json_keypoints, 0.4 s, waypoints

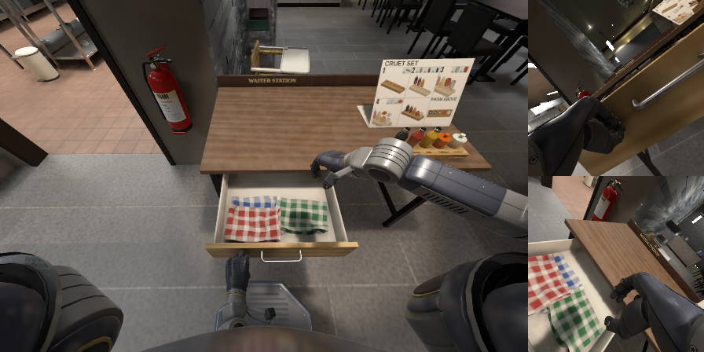R 437 -180 963, 0 0 -100, 91 41 0, 32, tips 15 23 124, 24 71 126, 7 70 125, -10 40 66, -21 40 59. L 265 68 704, 59 0 -81, -81 -1 -59, 0, tips 16 -40 123, 24 -50 125, 6 -46 124, -10 -41 60, -22 -40 54. Base. Head 0 54. Camera 100 -1 1452, 58 0 -81, 0 -100 0
{"right": {"points": [436.3, -179.6, 1083.4, 412.8, -190.4, 963.4, 460.5, -169.1, 963.5], "thumb": [15.2, 23.3, 124.2], "index": [23.8, 70.7, 125.6], "middle": [6.7, 70.4, 125.1], "ring": [-9.9, 40.4, 65.7], "little": [-21.1, 39.6, 59.3]}, "left": {"points": [194.1, 68.4, 801.1, 257.2, 68.2, 698.5, 273.3, 68.4, 710.4], "thumb": [15.8, -40.3, 123.4], "index": [23.9, -49.8, 125.5], "middle": [5.5, -45.9, 123.8], "ring": [-9.7, -41.0, 60.5], "little": [-21.6, -40.4, 54.3]}, "base": [0.0, 0.0, 0.000], "head": [0.000, 0.949]}

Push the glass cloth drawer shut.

{"right": {"points": [437.8, -180.4, 1082.6, 414.7, -190.6, 962.4, 462.1, -168.9, 962.8], "thumb": [15.1, 23.4, 124.2], "index": [23.8, 70.6, 125.6], "middle": [6.6, 70.3, 125.2], "ring": [-9.9, 40.3, 65.7], "little": [-21.7, 39.8, 59.2]}, "left": {"points": [248.7, 68.2, 804.3, 306.9, 68.3, 698.9, 323.6, 68.3, 710.0], "thumb": [15.9, -43.5, 122.7], "index": [23.6, -48.5, 125.1], "middle": [5.9, -49.0, 124.6], "ring": [-9.8, -41.2, 60.1], "little": [-20.5, -40.1, 53.8]}, "base": [0.5, -0.1, 0.000]}
